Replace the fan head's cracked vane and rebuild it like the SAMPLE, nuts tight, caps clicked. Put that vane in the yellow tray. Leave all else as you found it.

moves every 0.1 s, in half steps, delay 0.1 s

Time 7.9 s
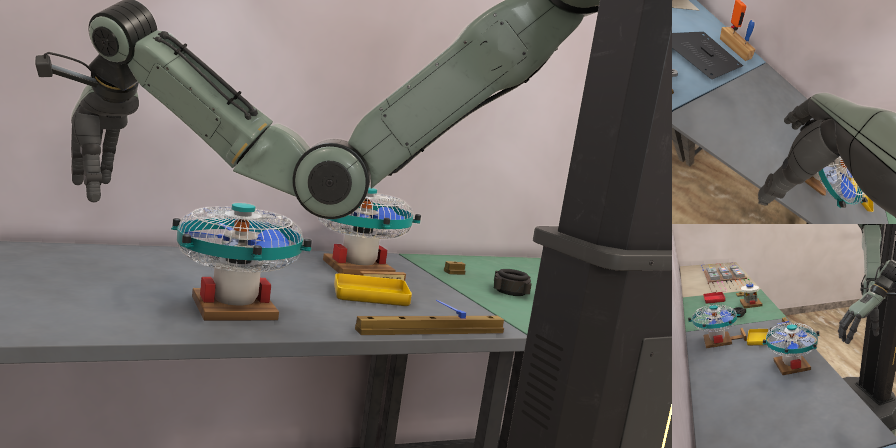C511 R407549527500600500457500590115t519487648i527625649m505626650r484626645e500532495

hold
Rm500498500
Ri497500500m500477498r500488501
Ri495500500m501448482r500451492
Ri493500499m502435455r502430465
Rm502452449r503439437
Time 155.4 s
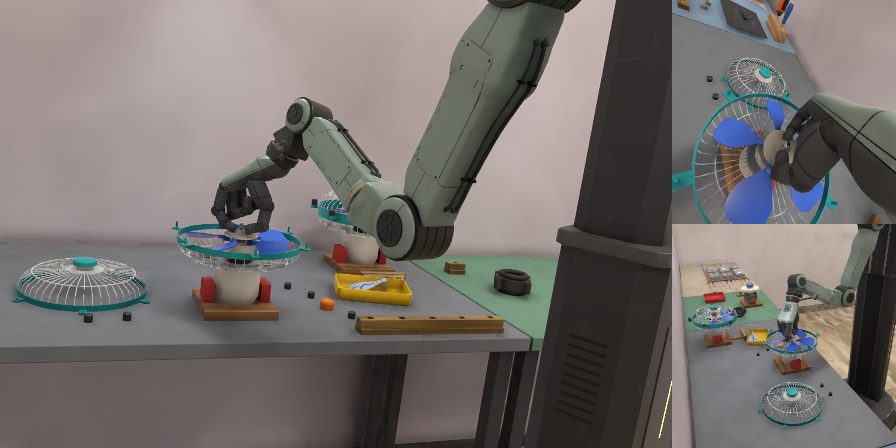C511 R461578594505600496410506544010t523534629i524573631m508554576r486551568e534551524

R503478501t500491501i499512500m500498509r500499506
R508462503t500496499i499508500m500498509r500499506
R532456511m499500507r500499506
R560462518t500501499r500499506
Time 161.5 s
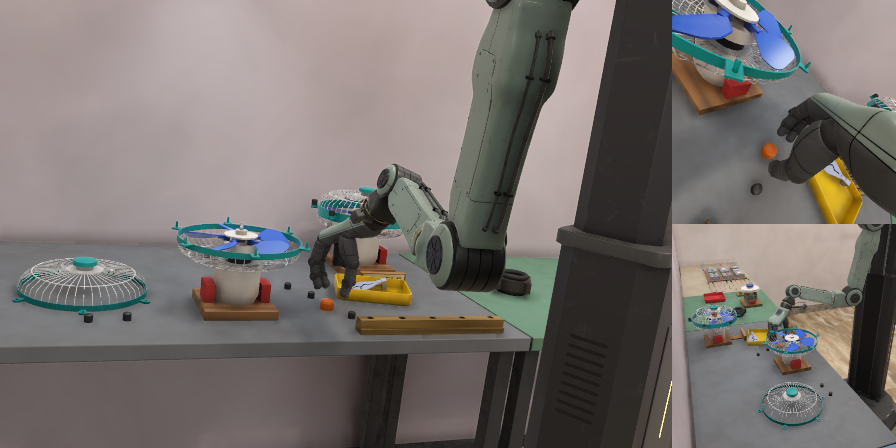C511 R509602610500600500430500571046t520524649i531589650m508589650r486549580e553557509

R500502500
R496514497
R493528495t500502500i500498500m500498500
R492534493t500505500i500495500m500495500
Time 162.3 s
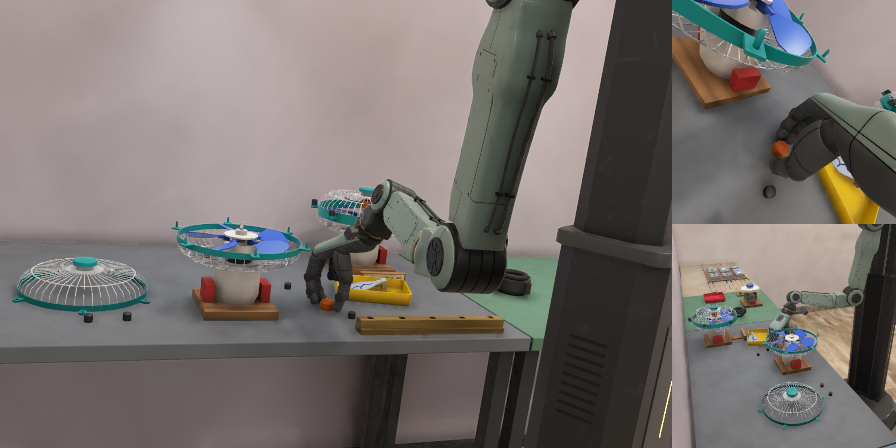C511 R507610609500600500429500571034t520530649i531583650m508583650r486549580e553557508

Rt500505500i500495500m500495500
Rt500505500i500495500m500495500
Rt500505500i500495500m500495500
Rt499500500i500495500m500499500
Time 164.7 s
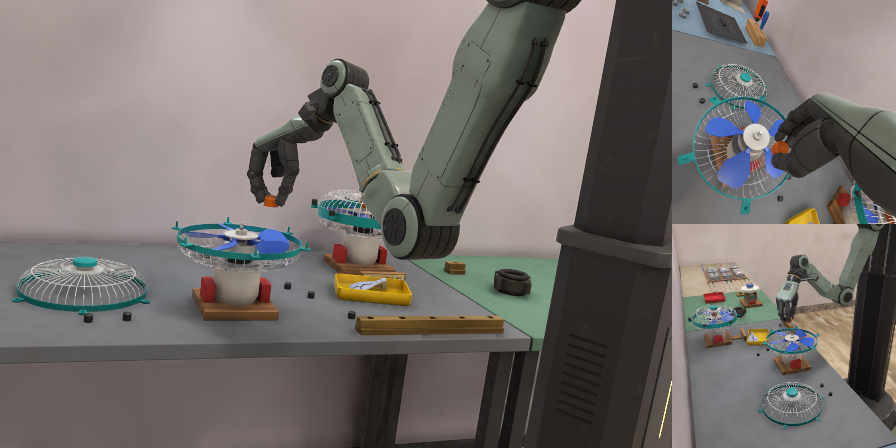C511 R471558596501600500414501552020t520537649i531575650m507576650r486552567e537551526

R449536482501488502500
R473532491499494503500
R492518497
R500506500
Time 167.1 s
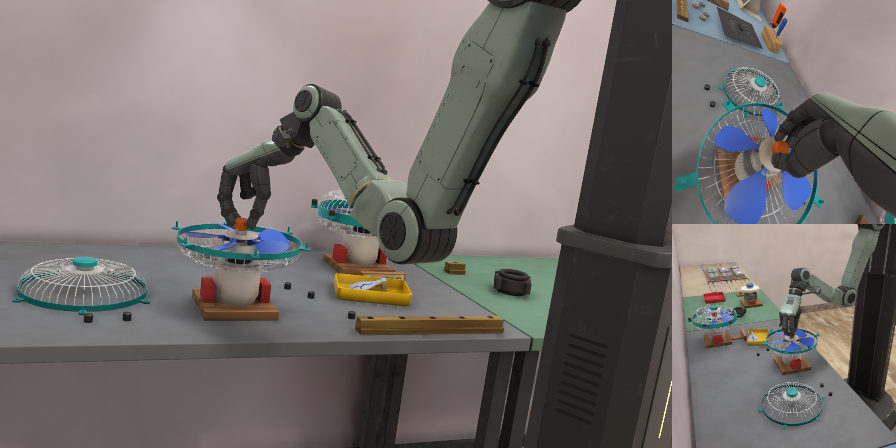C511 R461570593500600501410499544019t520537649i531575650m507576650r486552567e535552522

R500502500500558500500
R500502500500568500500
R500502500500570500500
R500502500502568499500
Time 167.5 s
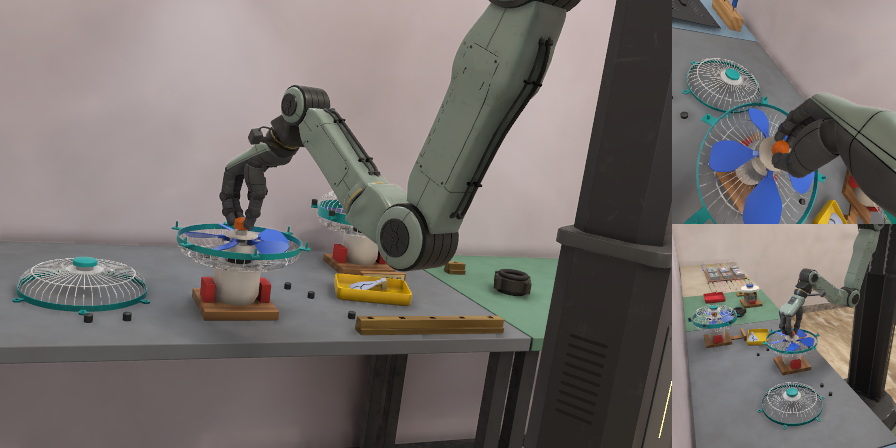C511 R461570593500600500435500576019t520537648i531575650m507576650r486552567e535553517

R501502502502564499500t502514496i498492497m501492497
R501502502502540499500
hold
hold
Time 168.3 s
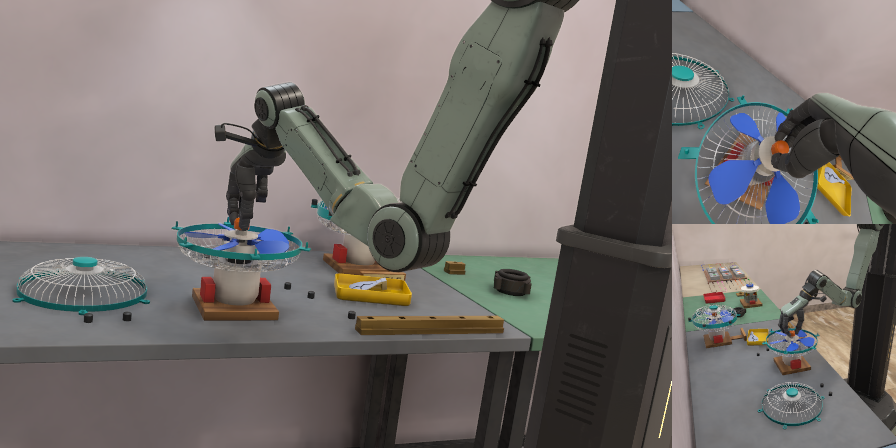C511 R461570593500600501468499595020t520536649i531575649m509576650r486552567e531553515

R495502518i500501500m500502500
R490502520500498500500t500501499i500502500m500502500
R479502521500496500500t500502499i500503500m500504500
R468502522500494500500t500502498i500507500m500506500r500499504
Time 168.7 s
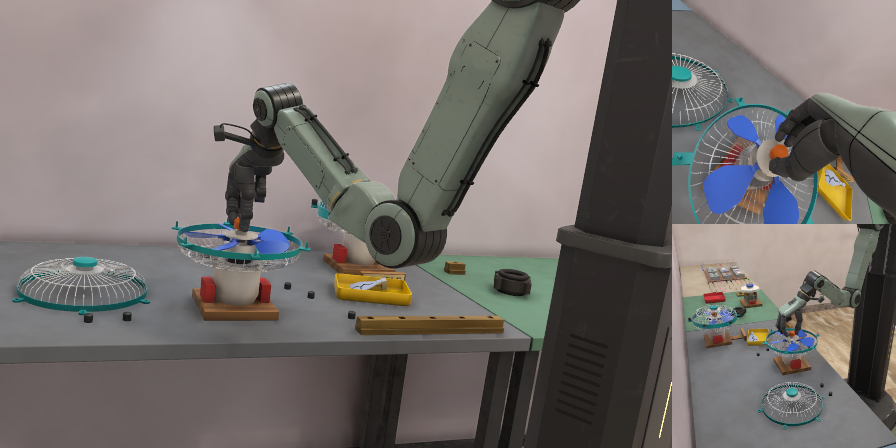C511 R459571596501600500467500594032t519526650i531577649m509578650r486552567e530552517

R467500525501492502500t501502498i500510500m500509500r500497507
R473500526501490502500t501503498i500512500m500510500r500497509
R483500530501490502500t498502498i500511500m500511500r500498508
R497498530501492502500t496502499
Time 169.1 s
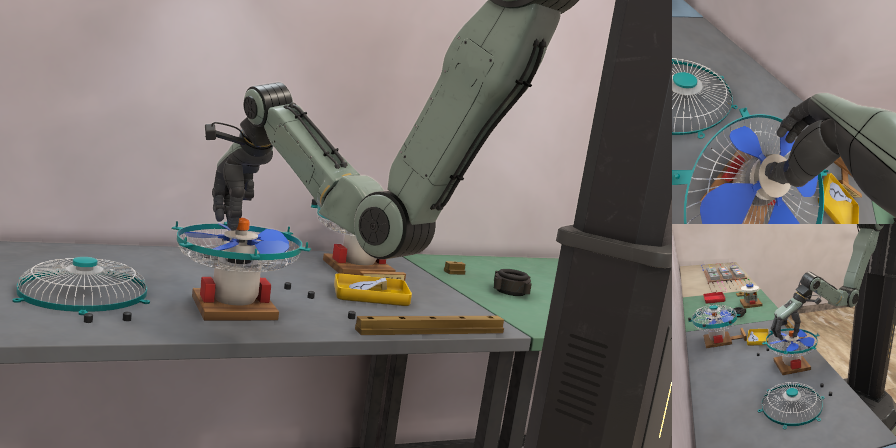C511 R454571599501600500462500593049t523518649i531586649m509587650r486549573e526550520

R509498527503490501500r500500503
R518498523502490499500t492501500r500500502
R527500514500490500500t489499500
R530500503500490500500t487495500
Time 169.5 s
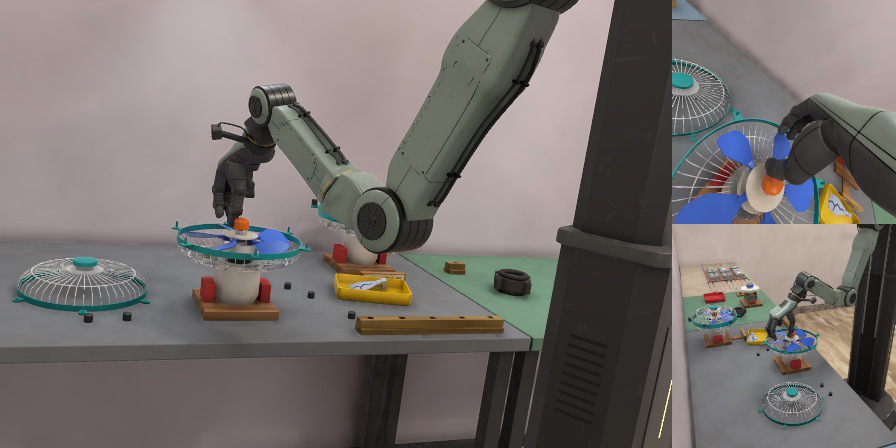C511 R454570605500600501456499590049t525526647i531593649m509594650r486548579e526549523

R529504491500488500500t489491501
R524504480500488500500t494488501
R511502472500490500500t499489501
R499500470500492500500t502493501
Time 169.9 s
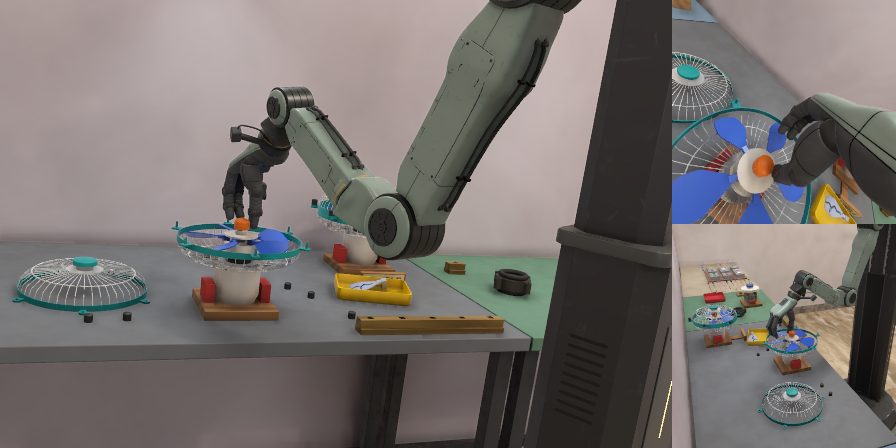C511 R460571603500600501450499586056t513519648i531593649m509594650r486548580e530551522

R491500471500492500500t505499501
R484500476500490500500t506502501
R477500484500490500500t506504500
R474500492500492500500t505504500
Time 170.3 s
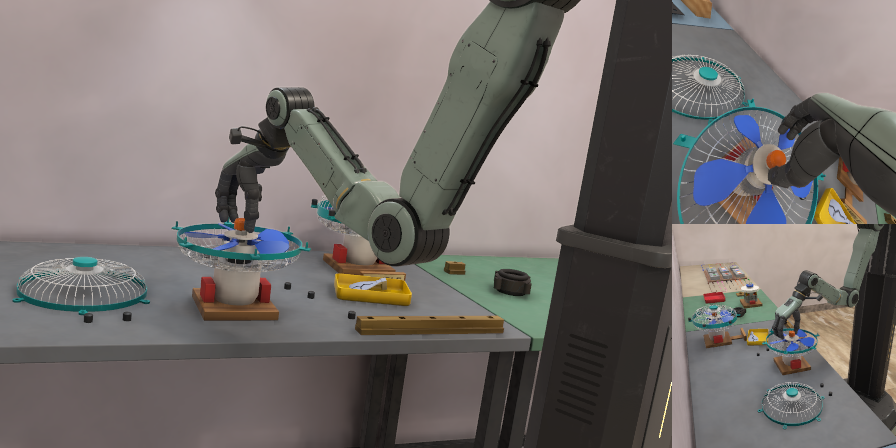C511 R457571598500600501444499583061t516514649i531593649m509594650r486548580e531552519

R472500502500492500500t505506500
R473500513500492500500t504507500
R479500521498492501500t502508499
R489498528500492500500t499508499
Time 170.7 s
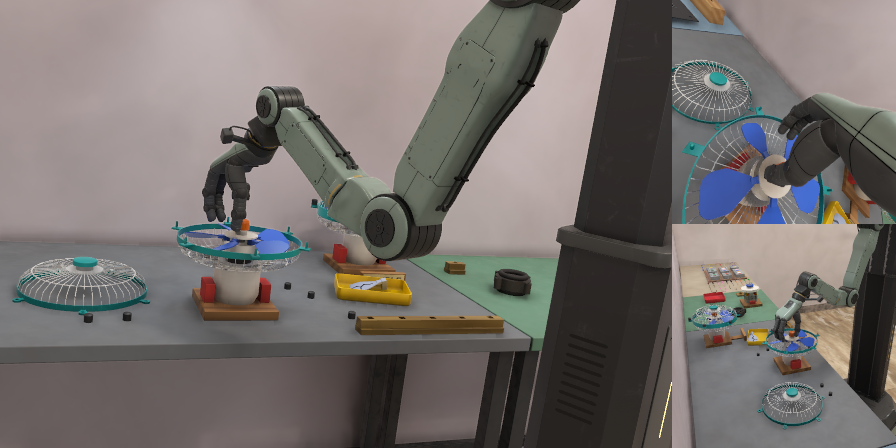C511 R452571597501600501439499579060t522514649i531593649m509594650r486548580e529551521

R500498529500492500500t497507499
R510498526501492502500t493505500
R521502521501492502500t491501500
R528504513500490500500t490497500
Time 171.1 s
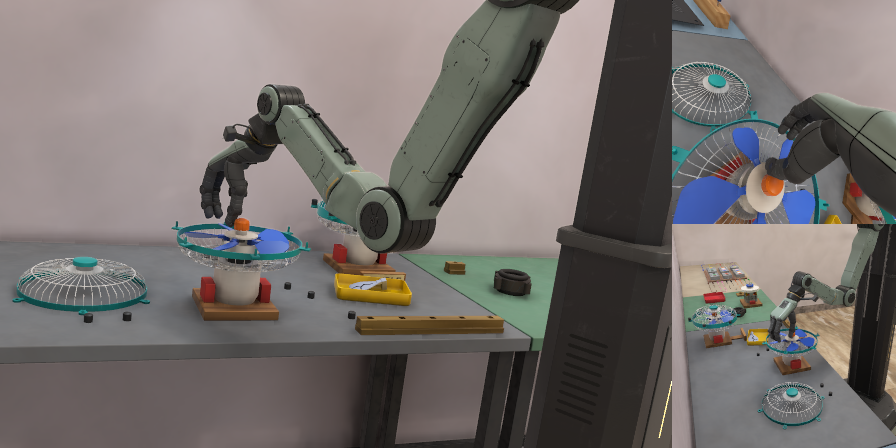C511 R451570603500600501434499575048t526527648i531593649m509594650r486548580e527549525

R530504499500490500500t491492500
R530504488500490500500t494488501
R520504477499490498500t498486501
R513504472499492498500t502487501
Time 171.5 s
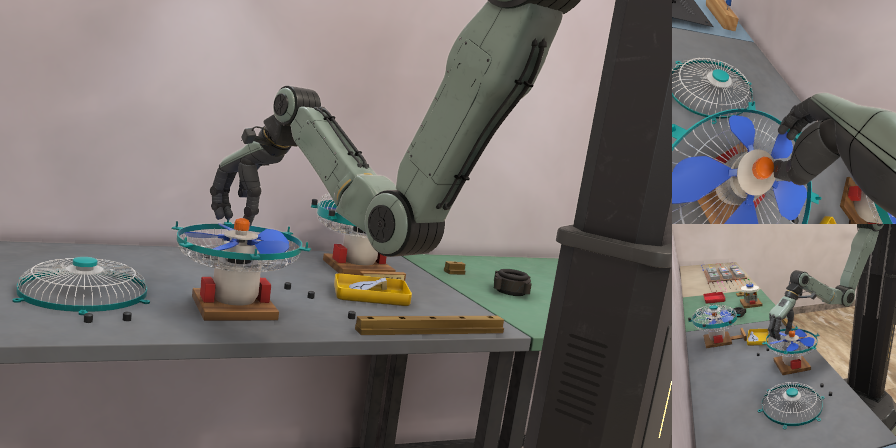C511 R457571603500600501429499570050t514525648i531593649m509594650r486548580e530550524

R501502469500492500500t504490501
R489500472500492500500t506495501
R481500478500492500500t505499501
R477500484500492500500t504502500
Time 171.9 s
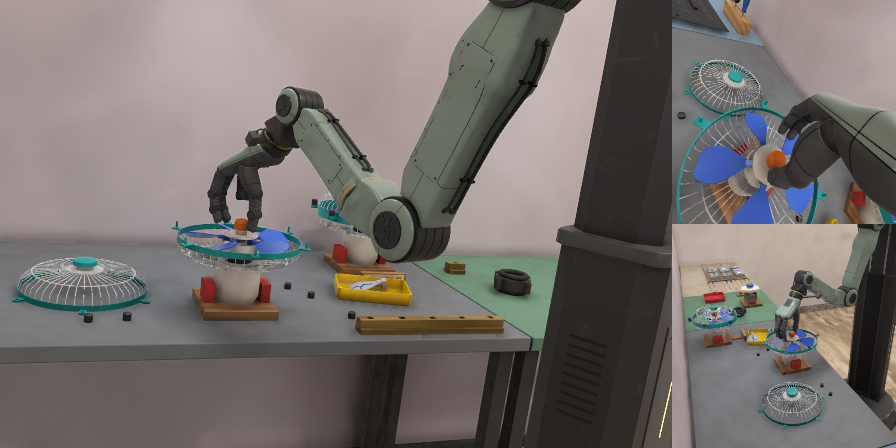C511 R456571597500600501424499565063t517512649i531593649m509594650r486548580e532551521

R475500494498492501500t503504500
R473500504498492501500t502505500
R477500513500492500500t501506500
R484500521500492500500t500508500
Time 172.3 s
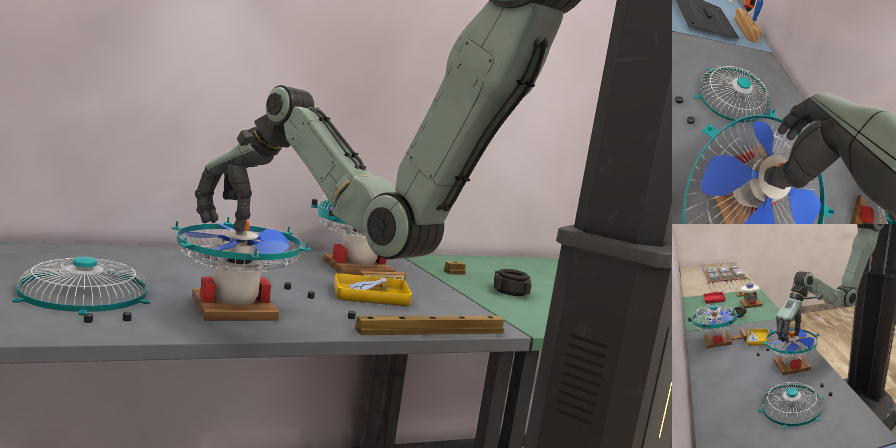C511 R451571595500600500421500561063t521512649i531593649m509594650r486548580e530550522

R493500528501492502500t497509500
R503498530501490502500t494509499
R515500526500490500500t490506499
R525504519500490500500t489500499
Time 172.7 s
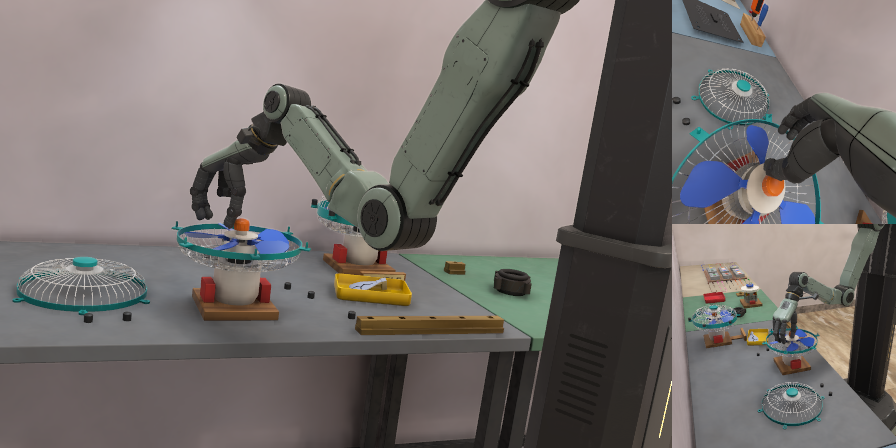C511 R449571600500600500417499555049t527525648i531593649m509594650r486548580e528548526

R531504509502490499500t489494500
R533504495500490500500t492489501
R527504483500492500500t497487501
R519504475500492500500t501487501
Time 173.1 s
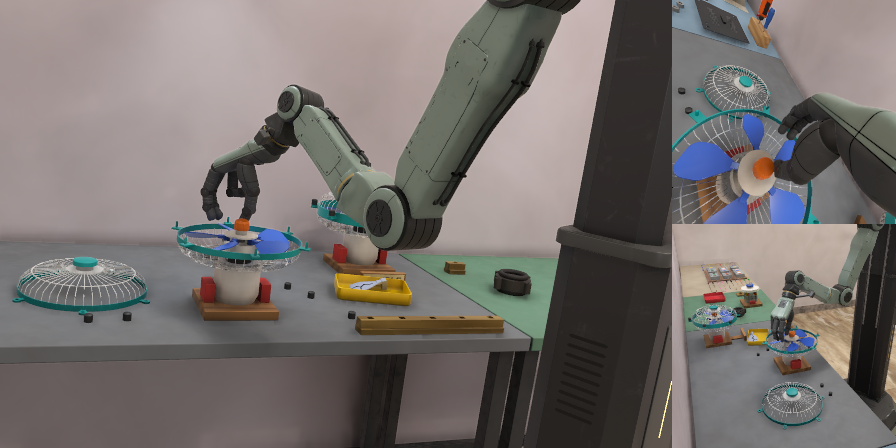C511 R454571602500600501413499550049t513525647i531593649m509594650r486548580e530549528

R509502472500492500500t504491501
R498500468500492500500t506494501
R488500470500492500500t506498501
R481500478499492498500t506501501
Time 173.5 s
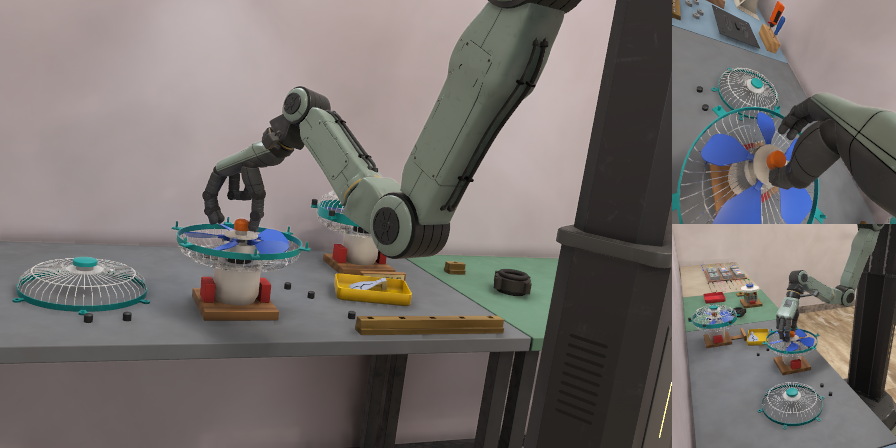C511 R456571596499600501411499545061t514513648i531593649m509594650r486548580e532551524

R475500490499492498500t505503500
R473500500500492500500t503505500
R477502507498492501500t501506500
R481500516498490501500t499507500
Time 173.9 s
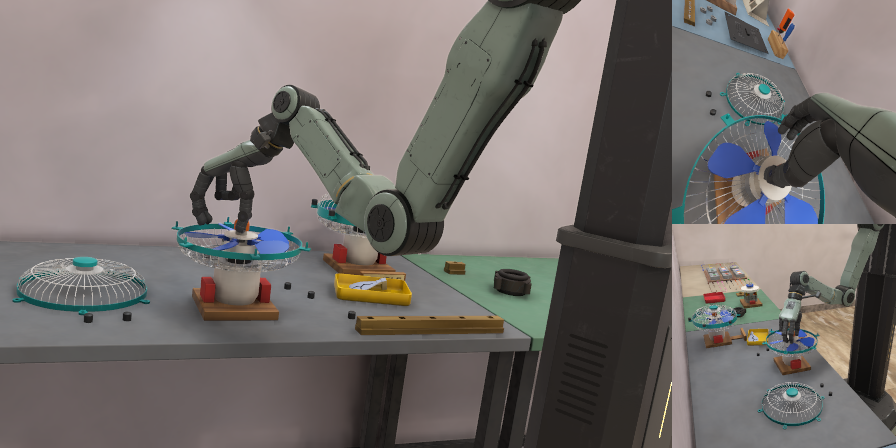C511 R450571593500600501408500538062t523513649i531593649m509594650r486548580e530550525

R487498524501490502500t497507500
R496500529501492502500t494507499
R509500529500492500500t491503499
R521502525500490500500t489499499
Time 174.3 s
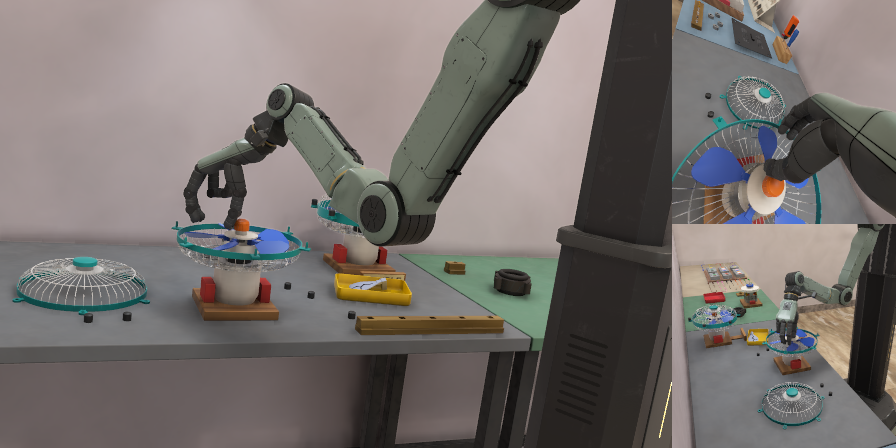C511 R447571597500600500405499532050t527525648i531593649m509594650r486548580e527547529

R527504516500490500500t489493500
R533504504500490500500t491489501
R531504490500490500500t496486501
R528504480500492500500t503495502i500499501m500498500
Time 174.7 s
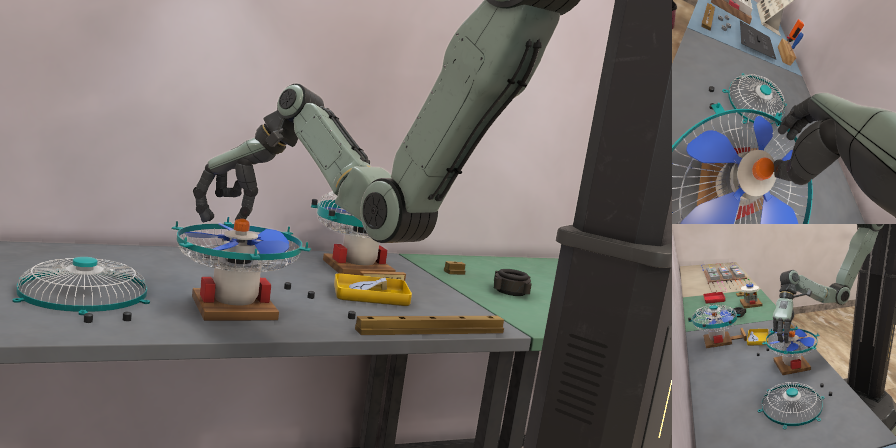C511 R452571600500600501404500526047t514528647i531593649m509594650r486548580e528547532

R528500471500492500500t507502501i500496501m500495500
R526500467500492500500t508506501i500495500
R526498476t506501500i500494500m500495500
R523498489t503503500i499499500m499500500
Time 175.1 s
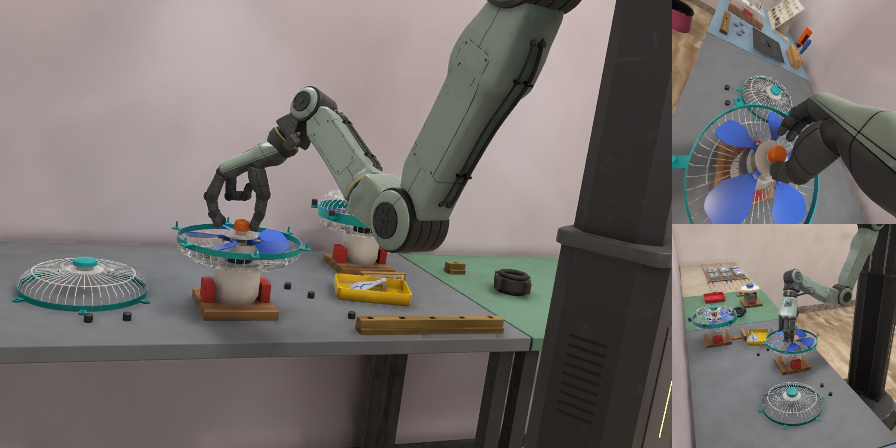C511 R458571594499600501402499520047t518523649i531589650m509590650r486548580e533549528

R514498498t501508499i499497500m499497500r500500498
R507502501t500501500i500499500m500499500r501500500
Rt500501500i500498500m500499500r500500501
R500500500i501500500m500499500r500500501
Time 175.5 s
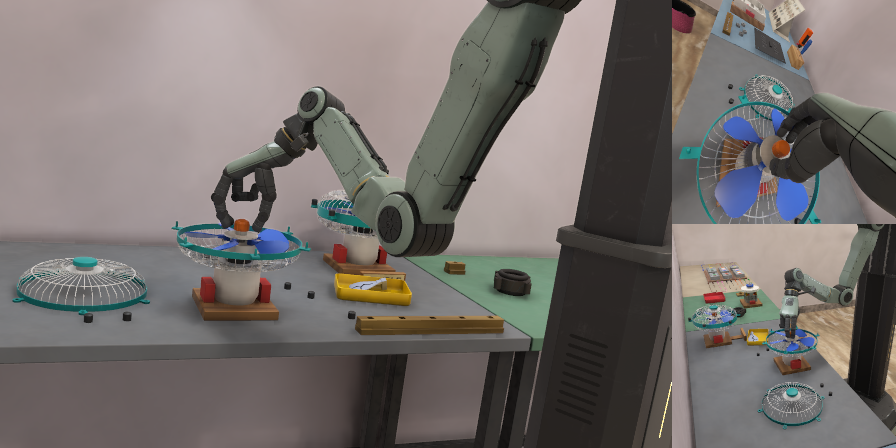C511 R461571593499600501402499520041t519527648i531587650m508587650r487548579e535550526

Rt500501500i500498500
R497500499t500505500i500495500m500495500
R497502499i500494500
Rt500505500i500494500m500495500
R500502500t500504500i500494500m500495500
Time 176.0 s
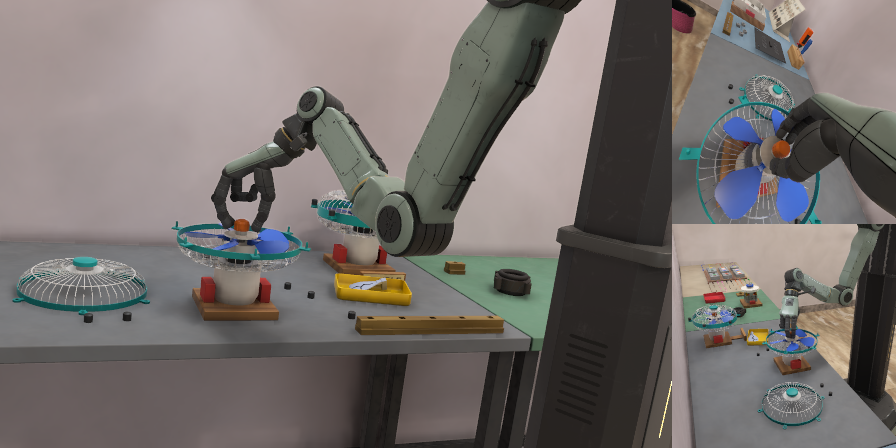C511 R461571593500600501402499520034t519529649i531582650m508584650r487548580e534550526

Rt500504500i500494500m500495500
Rt500504500i500494500m500495500
Rt500504500i500494500m500495500
Rt500504500i500494500m500498500
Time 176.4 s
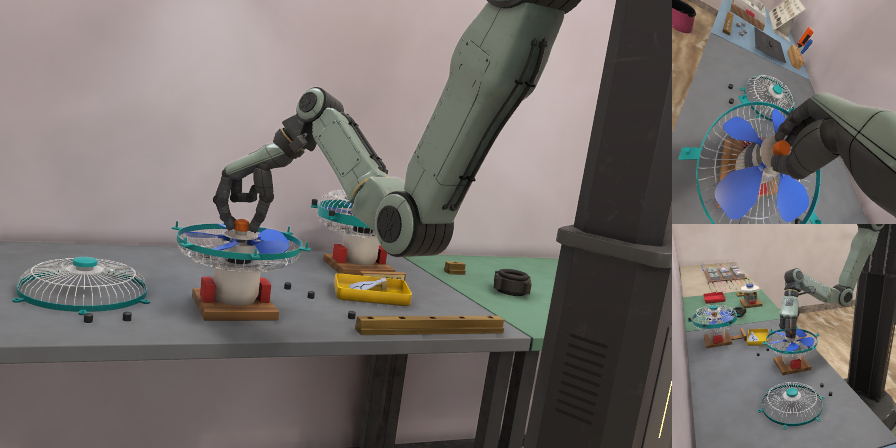C511 R461571593500600501402499520024t519534649i531575650m508578650r487548580e534550526

Rt500501500i500498500
Rt501514496i498493497m500493497r500500498
R502500499500504500500t503527490i497487494m500487494r500500496
R500500500500526500500
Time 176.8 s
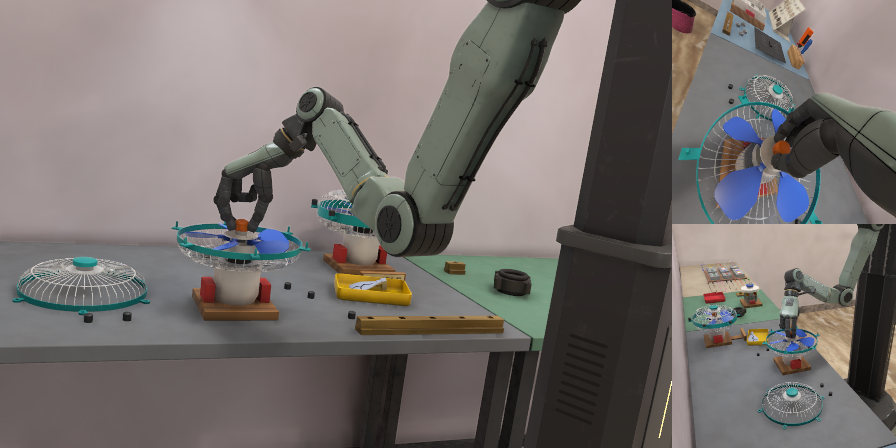C511 R461571593500600501402499520019t520536649i531573650m508576650r487548579e534550526

R500498500500552500500t503526491i498485495m499486495r500500496
R500498500500562500500t503528490i498485495m499485494r500500497
R500498500500564500500t503531488i497483494m499483493r500500497
R500498500502564499500t504535486i496482493m499482492r500501497
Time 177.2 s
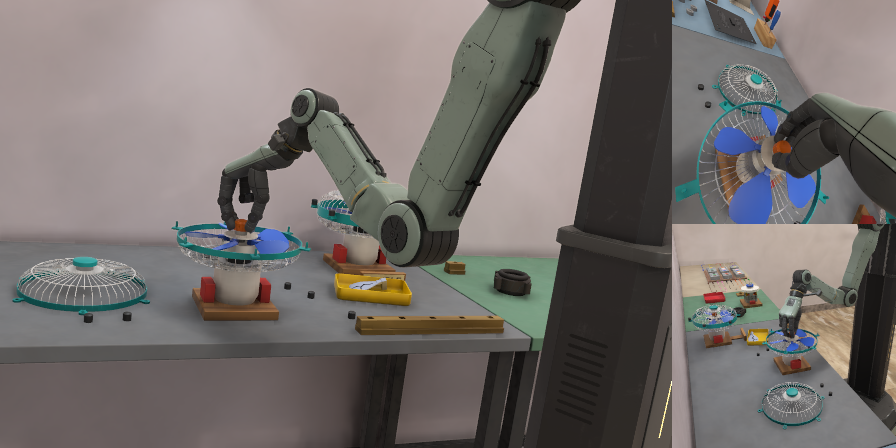C511 R461572593500600500416500555017t519537648i532571650m508576650r487548574e536553520

R502498499502564499500t505536485i496481493m499481492r500501497
R502498499500564500500r500501497
R502498499500562500500r500501497
R502498499501562497500
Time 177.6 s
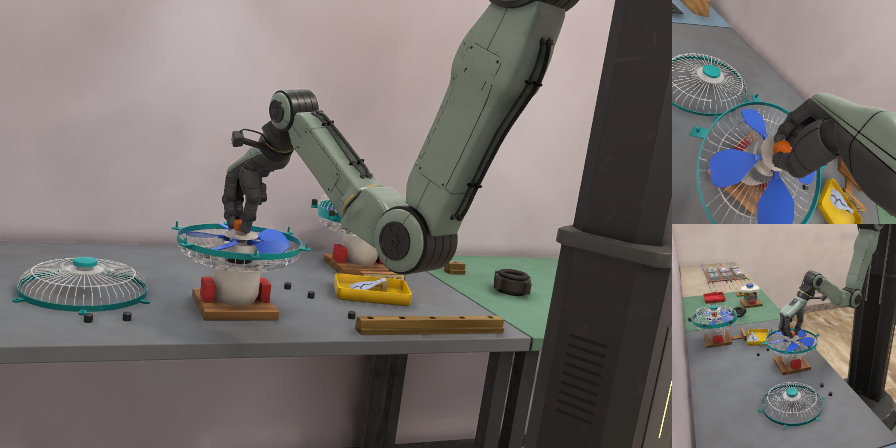C511 R460572593500600501447499585017t519538648i531572650m508576650r487549571e534554515

R502498499499560498500
R502498499499538498500i496481492m498480491r500502498
hold
hold
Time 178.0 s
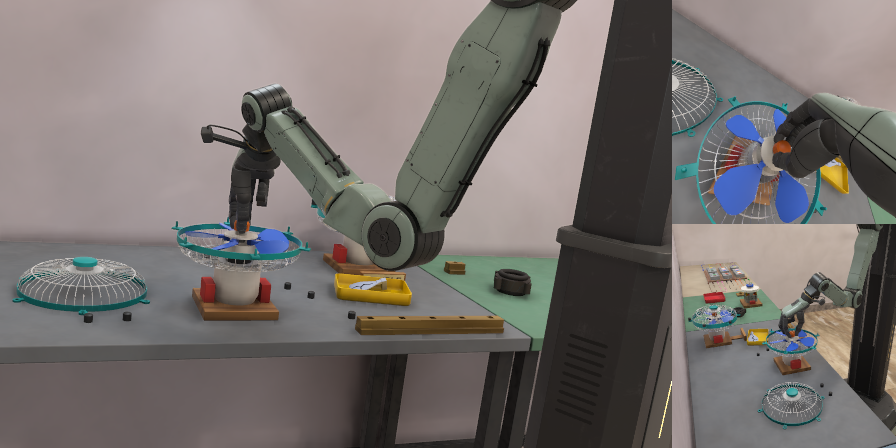C511 R460572593500600501484499599016t519538648i532571650m508576650r487551568e529553514

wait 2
Rt504526491i497486495m500487495
Rt501508498i499496499m500496499
Rt500499500i500501500m500501500
hold
